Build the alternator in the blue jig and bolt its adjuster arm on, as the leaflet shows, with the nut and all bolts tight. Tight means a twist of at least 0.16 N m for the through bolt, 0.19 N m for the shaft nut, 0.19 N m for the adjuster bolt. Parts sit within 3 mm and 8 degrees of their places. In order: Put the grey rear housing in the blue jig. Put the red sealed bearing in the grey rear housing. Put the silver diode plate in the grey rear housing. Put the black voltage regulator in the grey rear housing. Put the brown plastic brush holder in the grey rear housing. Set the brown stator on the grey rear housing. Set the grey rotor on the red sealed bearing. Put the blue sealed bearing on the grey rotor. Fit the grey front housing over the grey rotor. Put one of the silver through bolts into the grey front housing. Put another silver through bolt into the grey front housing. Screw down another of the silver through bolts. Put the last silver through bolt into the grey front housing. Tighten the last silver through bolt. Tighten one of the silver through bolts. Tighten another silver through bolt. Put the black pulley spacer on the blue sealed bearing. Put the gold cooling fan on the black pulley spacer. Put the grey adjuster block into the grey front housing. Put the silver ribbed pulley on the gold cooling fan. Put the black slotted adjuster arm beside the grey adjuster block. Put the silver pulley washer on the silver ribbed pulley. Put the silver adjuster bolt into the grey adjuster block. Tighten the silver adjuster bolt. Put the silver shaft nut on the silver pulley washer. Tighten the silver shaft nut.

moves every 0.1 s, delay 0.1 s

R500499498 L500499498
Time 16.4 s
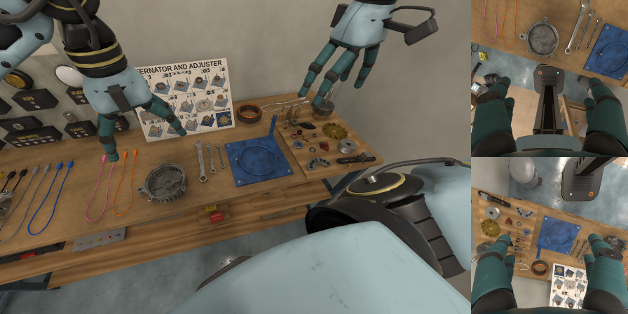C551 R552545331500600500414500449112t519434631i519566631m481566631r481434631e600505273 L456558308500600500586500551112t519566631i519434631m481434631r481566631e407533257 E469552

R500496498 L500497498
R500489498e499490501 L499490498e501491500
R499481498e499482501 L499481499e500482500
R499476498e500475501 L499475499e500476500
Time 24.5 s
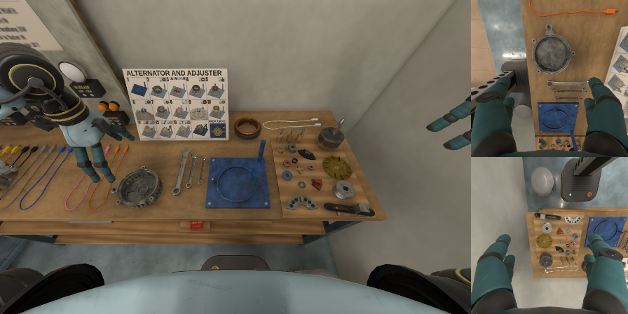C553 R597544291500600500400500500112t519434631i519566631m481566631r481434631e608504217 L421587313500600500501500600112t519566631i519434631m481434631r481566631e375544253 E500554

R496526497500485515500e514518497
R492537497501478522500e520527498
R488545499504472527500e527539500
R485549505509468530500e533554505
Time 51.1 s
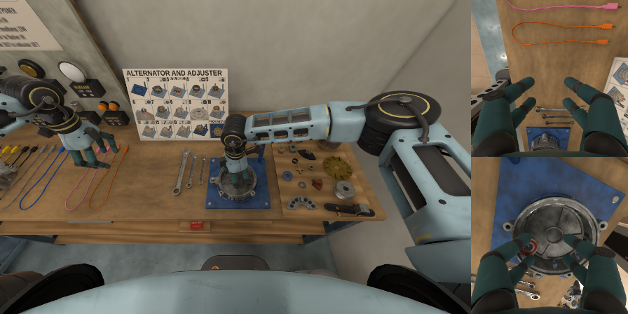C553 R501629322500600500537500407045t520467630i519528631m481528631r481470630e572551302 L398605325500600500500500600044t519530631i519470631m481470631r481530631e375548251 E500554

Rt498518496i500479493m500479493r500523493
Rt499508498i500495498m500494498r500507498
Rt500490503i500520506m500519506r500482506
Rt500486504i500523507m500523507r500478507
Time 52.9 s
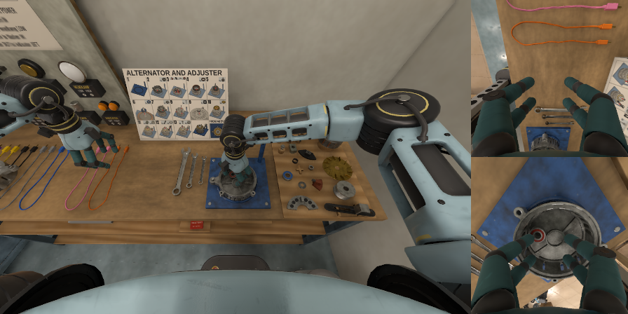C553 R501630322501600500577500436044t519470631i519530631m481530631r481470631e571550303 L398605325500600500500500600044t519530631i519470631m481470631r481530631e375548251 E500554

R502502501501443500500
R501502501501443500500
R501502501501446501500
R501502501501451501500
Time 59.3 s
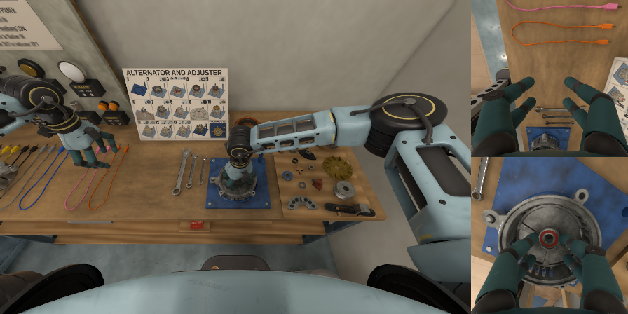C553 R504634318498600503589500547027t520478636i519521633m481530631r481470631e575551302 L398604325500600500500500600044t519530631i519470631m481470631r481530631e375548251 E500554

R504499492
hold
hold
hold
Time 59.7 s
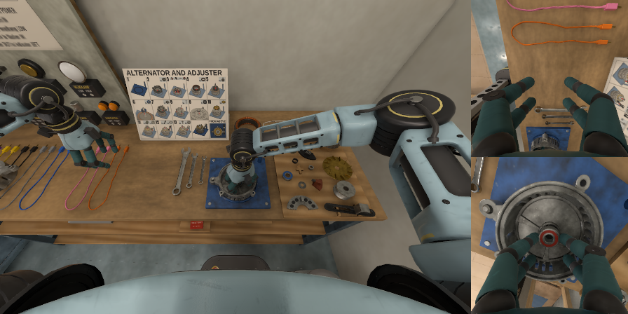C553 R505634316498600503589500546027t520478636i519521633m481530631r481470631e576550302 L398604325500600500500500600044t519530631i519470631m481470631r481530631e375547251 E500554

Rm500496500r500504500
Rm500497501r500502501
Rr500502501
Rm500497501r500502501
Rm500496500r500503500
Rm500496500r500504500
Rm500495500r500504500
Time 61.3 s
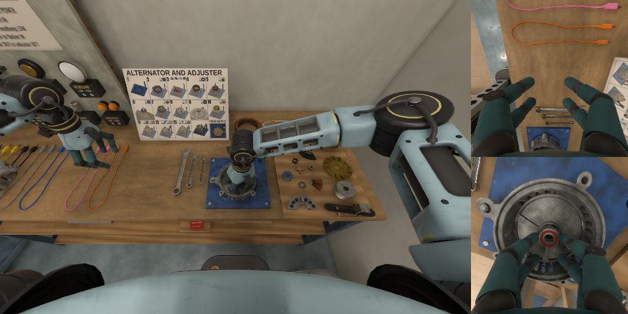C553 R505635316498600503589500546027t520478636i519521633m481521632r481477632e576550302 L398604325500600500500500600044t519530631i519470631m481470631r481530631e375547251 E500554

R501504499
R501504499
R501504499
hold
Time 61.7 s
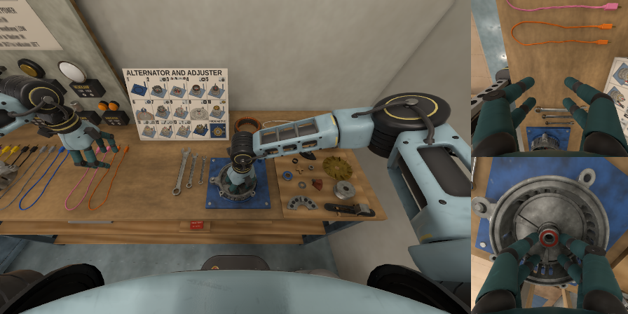C553 R505636315498600503589500546027t520478636i519521633m481521632r481477632e576551302 L398604325500600500500500600044t519530631i519470631m481470631r481530631e375547251 E500554

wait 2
R501501499t500502500i500498500m500496500r500503500
Rt500501500i500499500m500499500r500501500
Rt500499500i500501500m500502500r500498500
Rt500496500i500503500m500505500r500495500
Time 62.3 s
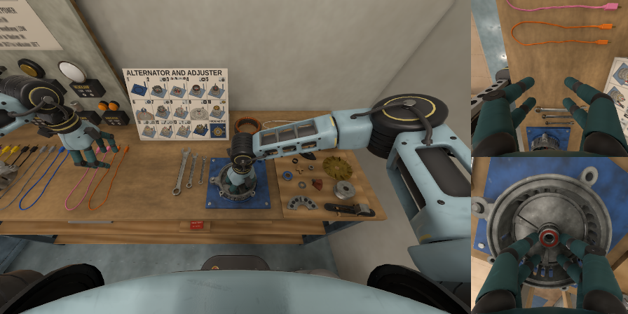C553 R505637316498600503589500547028t520478636i519522634m481519632r481478632e576552302 L398604325500600500500500600044t519530631i519470631m481470631r481530631e375547251 E500554

Rt500494499i500505499m500507500r500493500
Rt499487496i500509498m500511499r500487499
Rt499494496i500504498m500506499r500487499
Rt499500497i500501499r500487499
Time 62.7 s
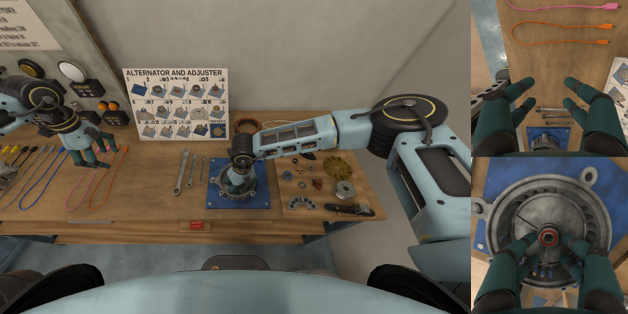C554 R505637316498600503589500546039t519471635i519526633m481524632r481474632e576552301 L398604325500600500500500600044t519530631i519470631m481470631r481530631e375547251 E500554

Rt500505498i500498499r500488499
Rt500505499m500504499
Rm500505500r500489500
Rt500502500i500499500r500489500
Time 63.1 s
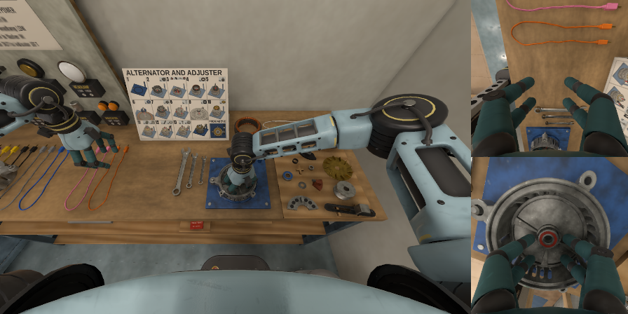C554 R505637316498600503589500546039t519472631i519527631m481525630r481468630e576552301 L398604324500600500500500600044t519530631i519470631m481470631r481530631e375547250 E500554

R501499496i500499500m500506501
R501495496m500506501r500489500
R501489496m500507501r500489500
R501479496r500489500
R501471496
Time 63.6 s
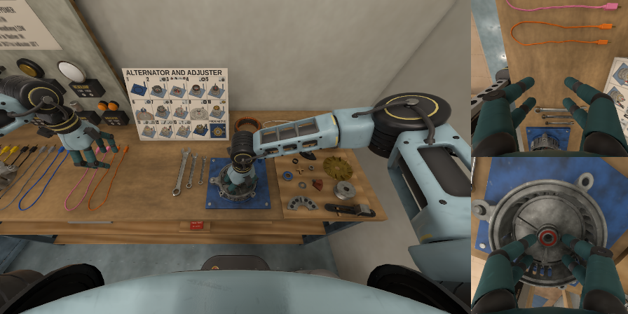C554 R506635315498600503589500546036t519474631i519526631m481529631r481464631e576551301 L398605324500600500500500600044t519530631i519470631m481470631r481530631e375547250 E500554

R501471497m500498500r500494500
R501477498m500496500r500497500
Rm500495500r500504500
R501493500r500511500
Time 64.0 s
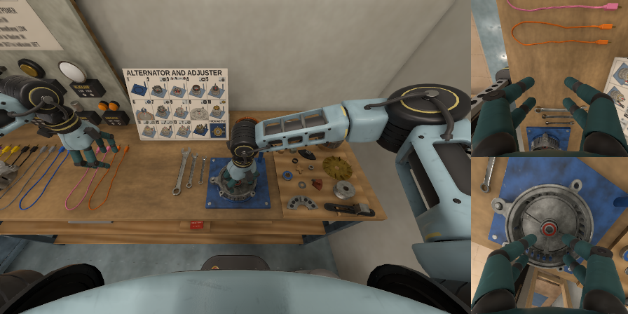C553 R505627315498600503589500546036t519474631i519526631m481529631r481457631e578547301 L398604325500600500500500600044t519530631i519470631m481470631r481530631e375547251 E500554

Rr500514500
Rr500513500
hold
hold
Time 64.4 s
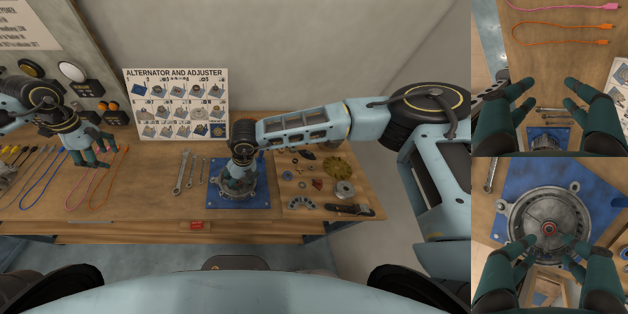C553 R506626315498600503589500547036t519474631i519526631m481527631r481471631e578546301 L398604325500600500500500600044t519530631i519470631m481470631r481530631e375547251 E500554

R502494499t500505500i500495500m500494500r500509500
R506489498500501500500r500505500
R518488494499504500500t500505500i500495500r500505500
R533491489497508499500t500505500i500495500m500495500r500505500
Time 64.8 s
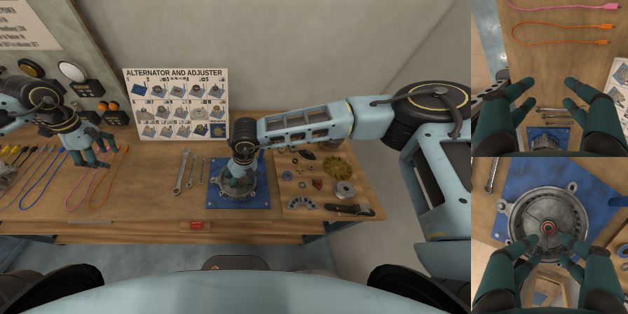C554 R507624315498600503589500546028t519478631i519523631m481522631r481478631e579545301 L398605325500600500500500600044t519530631i519470631m481470631r481530631e375547251 E500554

R553494483495514498500t500503499i500496499m500496499r500504499
R570497478494518497500t500506498i500491497m500491497r500509497
R581499474493521497500t500502499i500497499m500497499r500502499
R585500472492521498500t500504499i500493498m500493498r500506498
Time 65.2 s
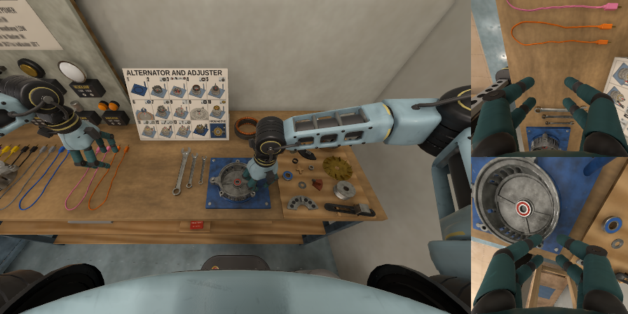C554 R524622310500600498595500532017t519483630i519516630m481516630r481484630e592544295 L398604325500600500500500600044t519530631i519470631m481470631r481530631e375547251 E500554

R583501472492521498500t500499501i500500501m500500501r500499501e563501443
R578502473492520498500t500503500i500495499m500495499r500505500
R564508478493517498500t500498501i500504502m500504502r500497502
R547515483494513499500
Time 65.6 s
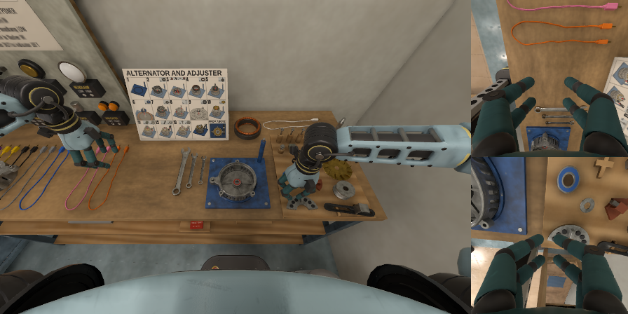C553 R550623302500600491600501509012t519485630i519513630m481513630r481486630e614544277 L397604325500600500500500600044t519530631i519470631m481470631r481530631e375547251 E500554

R528518490
R514517495
R505511498
R502506498500500499500m500501500
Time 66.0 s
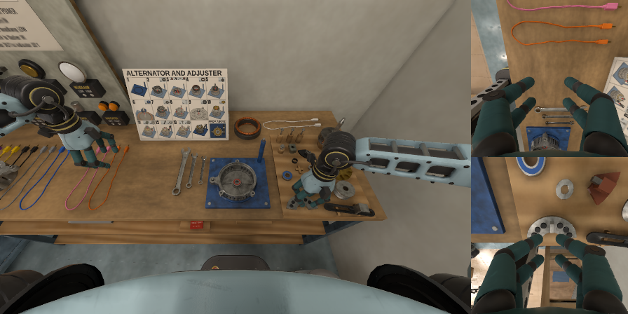C553 R559628298499599486600501500018t519483631i519517631m481517631r481483631e620547267 L397605325500600500500500600044t519530631i519470631m481470631r481530631e375547251 E500554

R501502498
hold
hold
hold
hold
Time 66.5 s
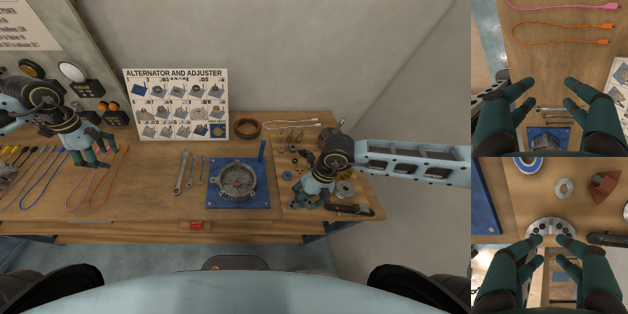C553 R560629298500599486600500500018t519483631i519517631m481518631r481483631e620548267 L397605325500600500500500600044t519530631i519470631m481470631r481530631e375547251 E500554

hold
R499500499
hold
hold
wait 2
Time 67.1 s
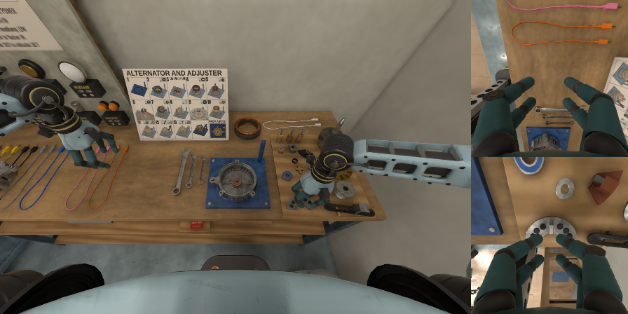C553 R559629298500599486600500500018t519483631i519517631m481518631r481483631e620548268 L397605325500600500500500600044t519530631i519470631m481470631r481530631e375547251 E500554

R501502499
R502506499
R503510498
R503513498500499500500
R502514498
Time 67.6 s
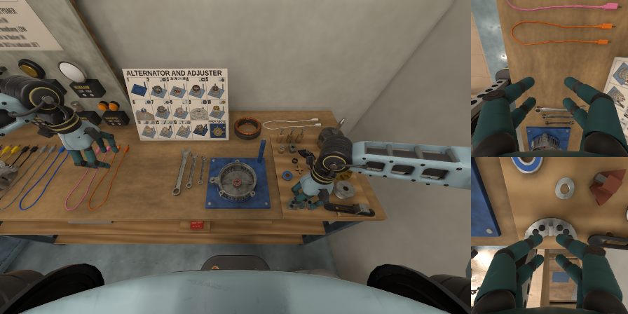C553 R560631298500599486600500500018t519483631i519517631m481518631r481483631e620548268 L397605325500600500500500600044t519530631i519470631m481470631r481530631e375547251 E500554

R501514498
R501512499
R501509499
hold
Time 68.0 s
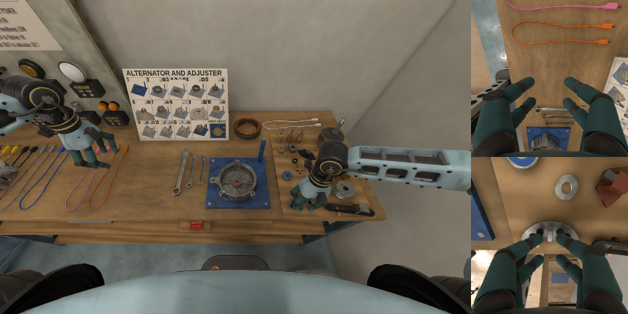C553 R560636298500599486600500501018t519483631i519517631m481518631r481483631e620550269 L397605325500600500500500600044t519530631i519470631m481470631r481530631e375547251 E500554

hold
hold
R500500499
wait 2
Rt500504500i500495500m500495500r500505500
hold
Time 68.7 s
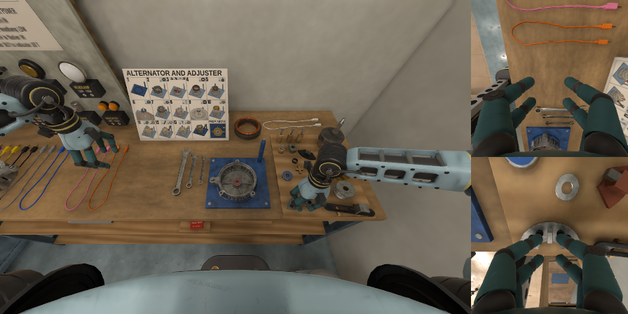C553 R560637298500599486600500501019t519483631i519517631m481518631r481483631e620550269 L397605325500600500500500600044t519530631i519470631m481470631r481530631e375547251 E500554

Rt500504500i500494500m500495500
Rt500504500i500494500m500495500r500505500
Rt500504500i500495500m500495500r500505500
Rt500504500i500497500m500495500
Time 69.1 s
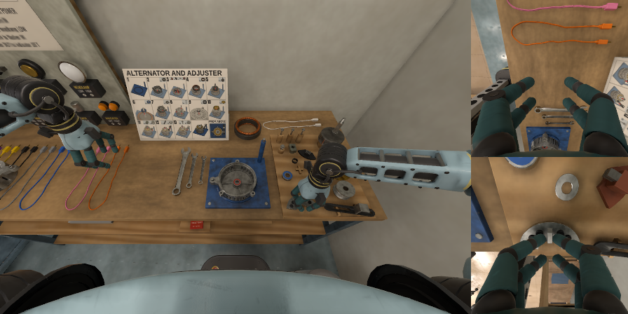C553 R560637298500599486600500501008t519488631i519512631m481512631r481489631e620550269 L397605325500600500500500600044t519530631i519470631m481470631r481530631e375547251 E500554

Rt500504500i500500499m500495500r500505500
Rt500499500i500500499m500495500r500505500
Rt500506498i500489496m500491496r500508497
Rt500517491i500471484m500475484r500524485
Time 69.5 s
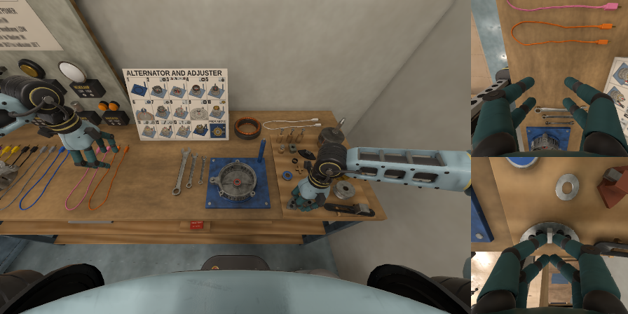C553 R560637298500599486600500501006t519489631i519512631m481507632r481493631e620550269 L397605325500600500500500600044t519530631i519470631m481470631r481530631e375547251 E500554

Rt500527482i500459469m500463468r500537469
Rt500530479i500458464m500461464r500539464
Rt500529480i500458465m500461465
hold
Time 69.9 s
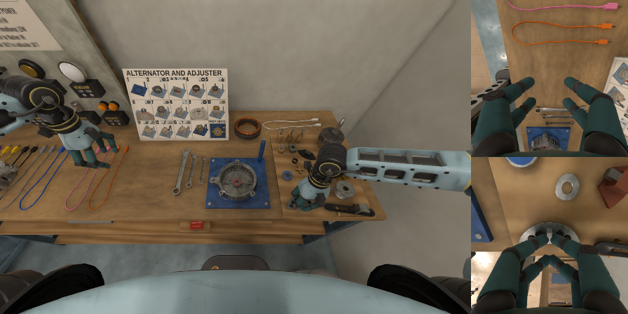C553 R560637298500599486600500501001t519492630i519509631m481504630r481495630e619550269 L397605325500600500500500600044t519530631i519470631m481470631r481530631e375547251 E500554

Rt500528481r500538465
Ri500458464
R500499499
R500494499
R500486499
R501471499
R501458499
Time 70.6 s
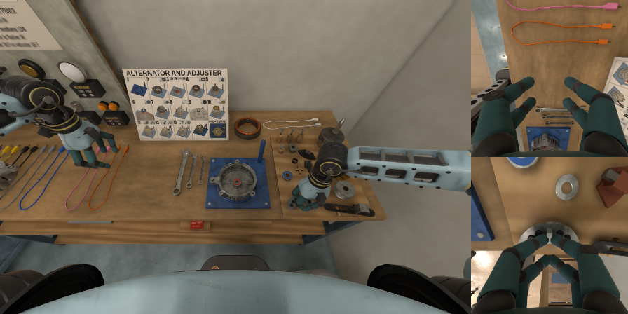C553 R560635298500599486600500501001t519492630i519509631m481504630r481495630e620550268 L397605325500600500500500600044t519530631i519470631m481470631r481530631e375547251 E500554

R500448499e505483489
R497445500
R488452504
R478463509
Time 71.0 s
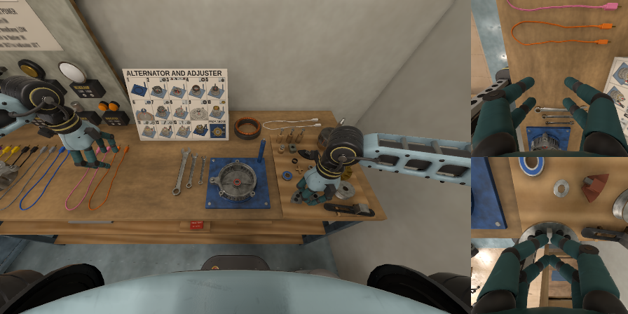C553 R560620298500599487600500501001t519492630i519509631m481504630r481495630e622546265 L397605325500600500500500600044t519530631i519470631m481470631r481530631e375547251 E500554

R465478516499501499500
R454489521
R446496524
R442498525500501501500e452491549
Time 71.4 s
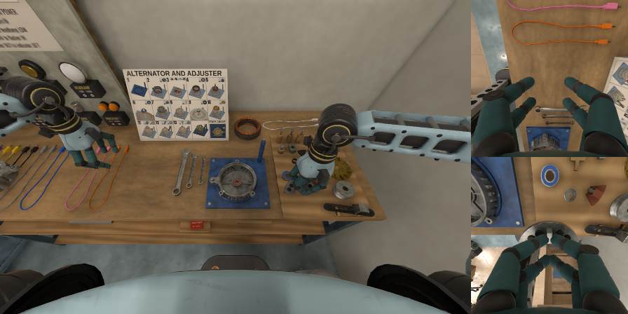C553 R550611303501599486600499500001t519492630i519509631m481504630r481495630e615541274 L397605325500600500500500600044t519530631i519470631m481470631r481530631e375547251 E500554

R440499526e449494545
R440499526501501501500e447496540
R440499526e444499536
R440500526501501501500e443502531
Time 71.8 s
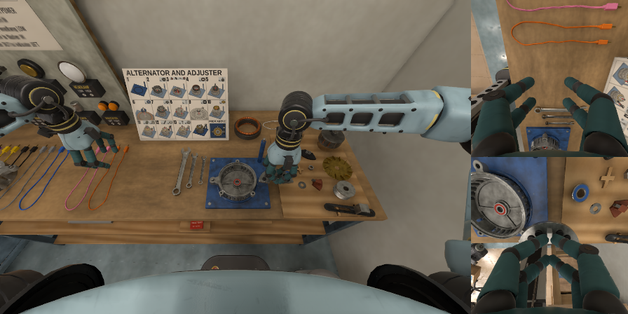C553 R531610311501599485600499500001t519492630i519509631m481504630r481495630e599538290 L397604325500600500500500600044t519530631i519470631m481470631r481530631e375547251 E500554

R442501525e445504525
R447503523501501501500
R457509519
R469517513
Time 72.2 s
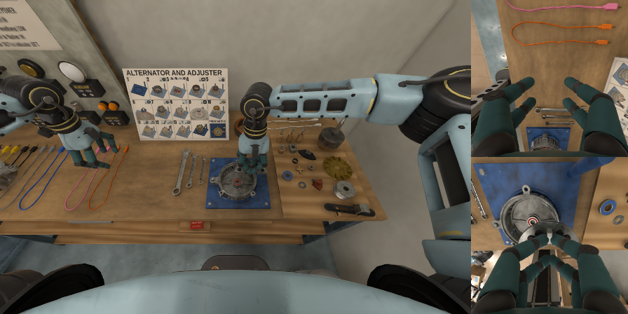C554 R512611320501599485600499499001t519492630i519509631m481504630r481495630e581539299 L398605324500600500500500600044t519530631i519470631m481470631r481530631e375547251 E500554

R483525508
R493531503
R499528501
R501521500
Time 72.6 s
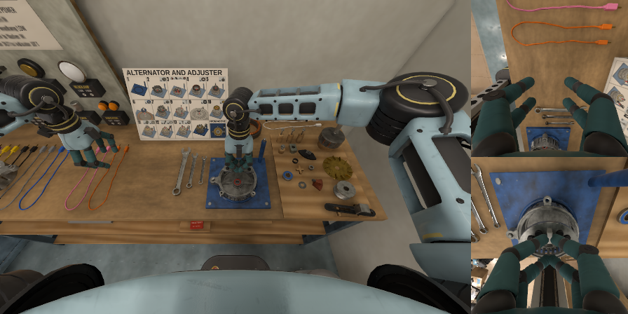C554 R504618324501599485600499498001t519492630i519509631m481504630r481495630e572544302 L398604324500600500500500600044t519530631i519470631m481470631r481530631e375547251 E500554

R501512499
hold
hold
hold
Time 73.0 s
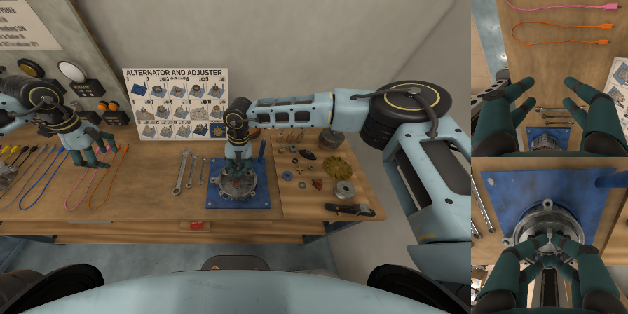C554 R504623324500599486600500498001t519492630i519509631m481504630r481495630e571546302 L398604324500600500500500600044t519530631i519470631m481470631r481530631e375547251 E500554

hold
hold
hold
R502499499
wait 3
R500499499
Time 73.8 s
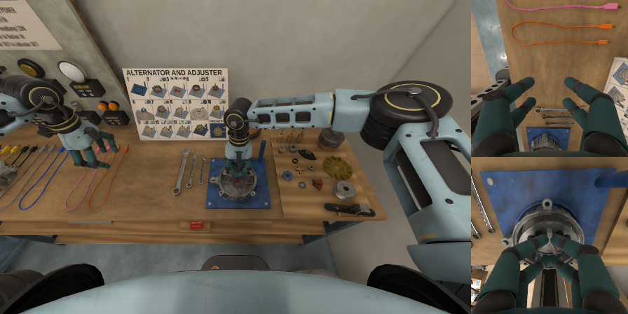C554 R504623324500599486600500498001t519492630i519509631m481504630r481495630e571546302 L398604324500600500500500600044t519530631i519470631m481470631r481530631e375547251 E500554

R499499499500499499500
R498500499500498498500
R499501499
R500503499
R501504499
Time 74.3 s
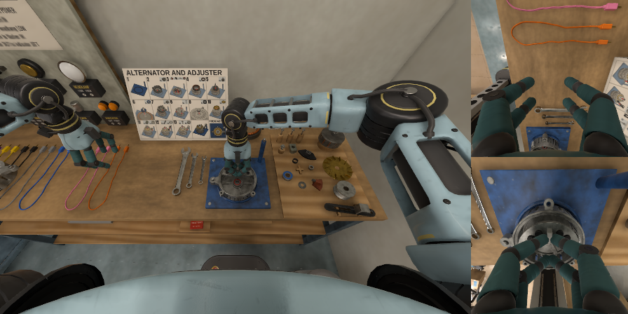C554 R503624324502599486600498500001t519492630i519509631m481504630r481495630e570546303 L398604324500600500500500600044t519530631i519470631m481470631r481530631e375547251 E500554

R501505499
R501506499
R501510499
R501515499
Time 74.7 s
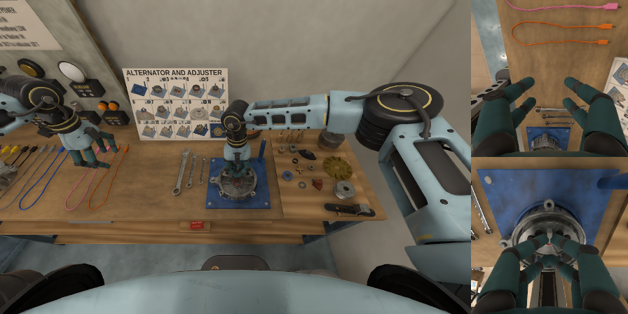C554 R503626324502599486600498500001t519492630i519509631m481504630r481495630e569548303 L398604324500600500500500600044t519530631i519470631m481470631r481530631e375547251 E500554

R501517499
R501517499
R501513499
R501510498
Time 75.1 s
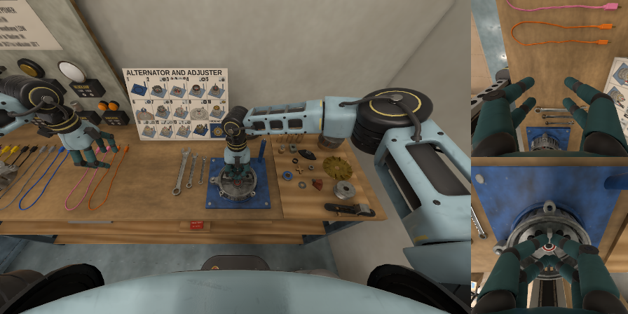C554 R503631324502599486600498500001t519492630i519509631m481504630r481495630e568550303 L398604324500600500500500600044t519530631i519470631m481470631r481530631e375547251 E500554

R501507499
R501506499
R501505499
R501504499
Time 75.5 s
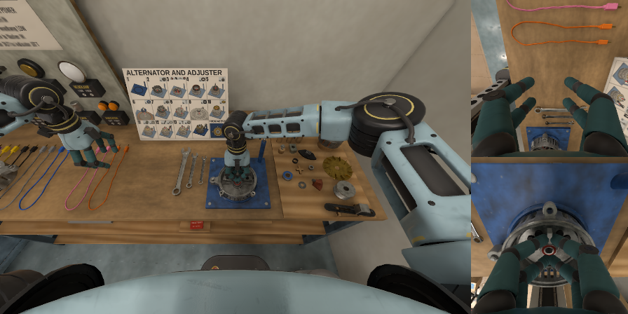C554 R503634324502599486600498500001t519492630i519509631m481504630r481495630e568552303 L398604324500600500500500600044t519530631i519470631m481470631r481530631e375547251 E500554

hold
hold
hold
hold
Rt500515493i500475486m500477486r500523486
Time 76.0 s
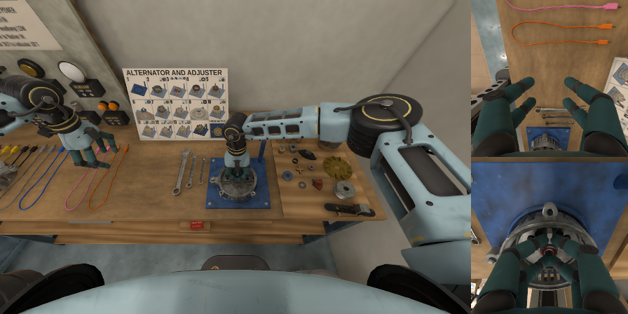C554 R503635324502599486600498500001t519492630i519509631m481504630r481495630e568553303 L398604324500600500500500600044t519530631i519470631m481470631r481530631e375547251 E500554

Rt500500501i500499500m500501500r500501500
Rt500498500i500502500m500502500r500498500
Rt500496500i500504500m500504500r500496500
Rt500494499i500505499m500507500r500492500
Rt500493500i500505499m500507500r500492500
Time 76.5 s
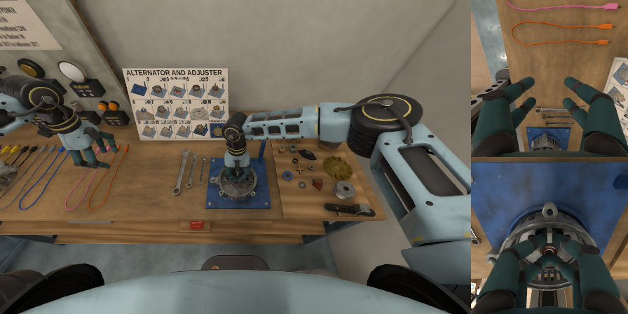C554 R503635324502599486600498500007t519489631i519512631m481508631r481493631e568553303 L398604324500600500500500600044t519530631i519470631m481470631r481530631e375547251 E500554

Rt500497501i500503500m500506501
Rm500504500
R501497499r500498500
R501492499m500502500
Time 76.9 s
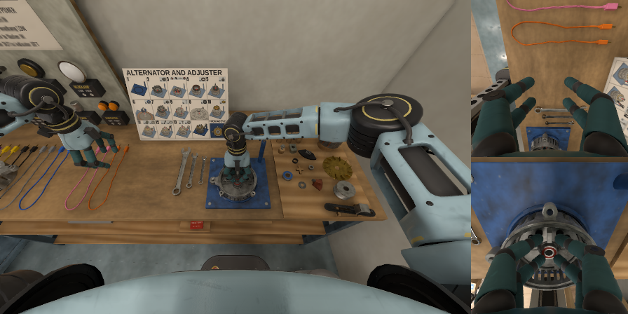C553 R503635324502599486600498500016t519484631i519516631m481514631r481485631e568552303 L398604325500600500500500600044t519530631i519470631m481470631r481530631e375547251 E500554

R501484499
R501475498
R501472498
R501475499
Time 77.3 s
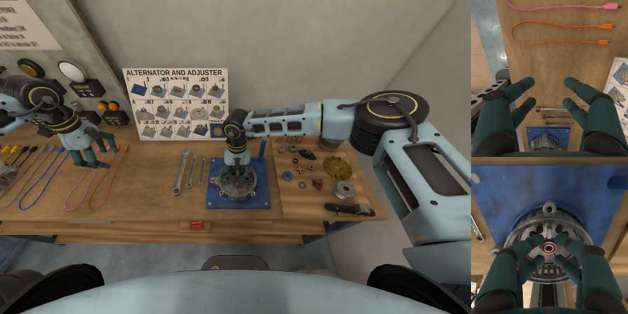C554 R503631324502599486600498500015t519484631i519516631m481516631r481484631e569550303 L398604324500600500500500600044t519530631i519470631m481470631r481530631e375547251 E500554

R500483499
R501490499
hold
R501498499
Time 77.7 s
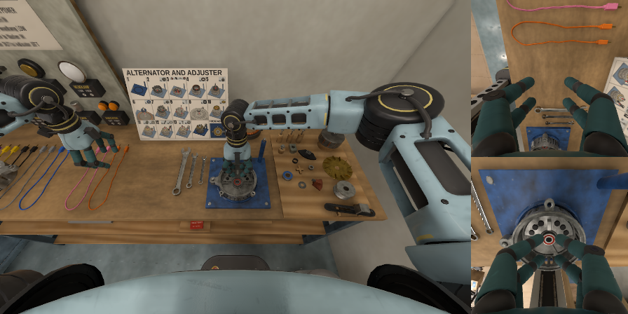C553 R503624324502599486600498500015t519484631i519516631m481516631r481484631e570547303 L398604325500600500500500600044t519530631i519470631m481470631r481530631e375547251 E500554

hold
hold
R501493499t500491500i500509500m500509500r500491500
R501485499
R501470499
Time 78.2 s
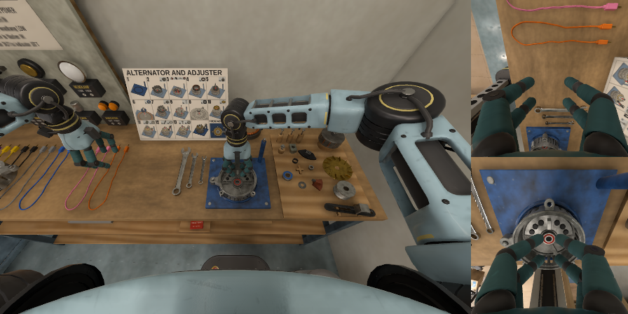C554 R503623324502599486600498500018t519483631i519517631m481517631r481483631e570547303 L398604325500600500500500600044t519530631i519470631m481470631r481530631e375547251 E500554

R501457499e504477497
R502447499500501500500i500501500m500501500
R504445500500504500500
R511454502500513500500
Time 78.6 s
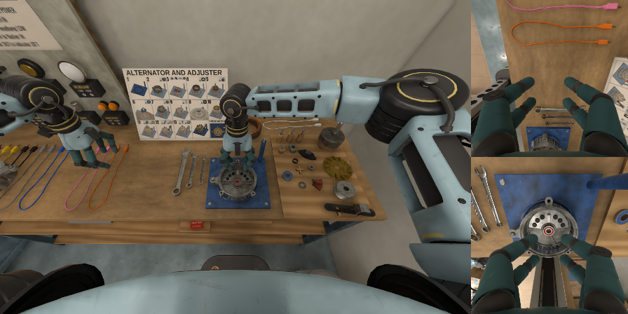C554 R503611324502599486600498500033t519475631i519525631m481525631r481476631e571540302 L398604324500600500500500600044t519530631i519470631m481470631r481530631e375547251 E500554

R519466506499524500500
R530480511499538500500
R538490515499549501500
R543497517499556501500
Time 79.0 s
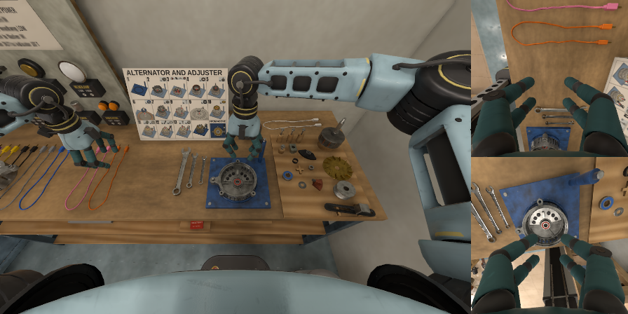C553 R508599326498599486597498477033t519475631i519525631m481525631r481475631e577535300 L398604325500600500500500600044t519530631i519470631m481470631r481530631e375547251 E500554

R545499517499559501500e539495483
R545499517499560501500
R546499517499561501500
R545500517499561501500
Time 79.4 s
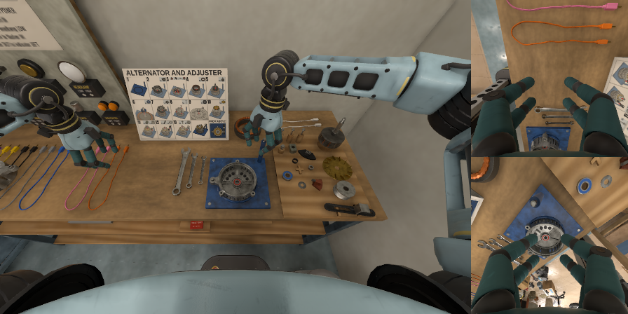C554 R522598332488599490563499422033t519475631i519525631m481525631r481475631e590533294 L398604324500600500500500600044t519530631i519470631m481470631r481530631e375547251 E500554

R546500517500561501500
R545500517500561501500
R545500517500561501500e524496479
R545500517500560501500e520495481
